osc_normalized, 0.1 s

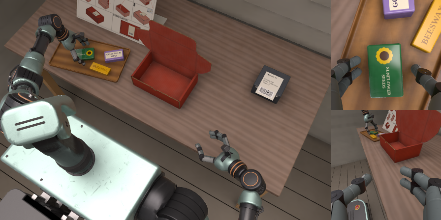R 376 -162 920, 32 87 -38, 94 -35 0, 49, tips 0 -34 145, 12 33 147, -12 33 147. L 506 548 809, 19 -24 -95, -86 -51 -4, 88, tips 0 54 146, 12 -52 146, -12 -52 147. Base. Camera 15 -281 2030, 32 26 -91, 52 -85 -6

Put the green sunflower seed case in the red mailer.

[0.000, 0.000, 0.000, 0.000, 0.000, 0.000, 0.21, 0.000, 0.000, 0.000, 0.000, 0.000, 0.000, 0.000, 0.000, 0.000, -0.001, -0.001, -0.004, 0.000, 0.000, 0.000, -0.40, 0.000, 0.000, 0.000, 0.000, 0.000, 0.000, 0.000, 0.000, 0.000, 0.000, 0.000, 0.000]
